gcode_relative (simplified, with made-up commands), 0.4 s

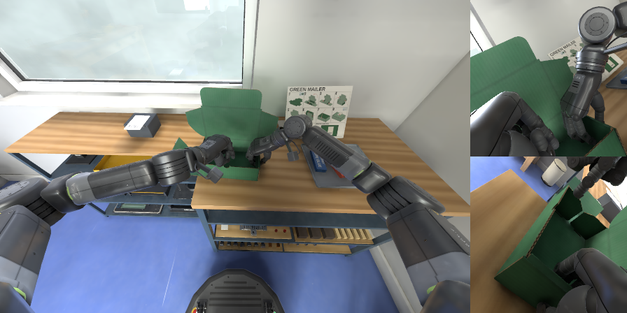R 541 -92 31, 11 -1 -99, 11 99 0, 8, tips 15 38 122, 21 61 125, 4 61 125, -13 61 121, -28 59 109. L 485 12 130, 32 -41 -85, -80 37 -48, 0, tips 21 -44 80, 17 -48 124, 6 -44 74, -10 -40 66, -23 -38 60. Base. Head 0 42. Camera 124 0 520, 68 0 -73, 0 -100 0

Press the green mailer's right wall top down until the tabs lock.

T1 G91 G1 X0.0 Y0.0 Z0.0 A0.0 B0.0 C0.0 S0.0
T1 M100 (index) -0.2 -0.8 -0.9
T1 M100 (ring) 0.5 -2.1 1.1
T2 G91 G1 X-0.4 Y-43.6 Z-10.5 A5.1 B-9.8 C-9.7 S0.0
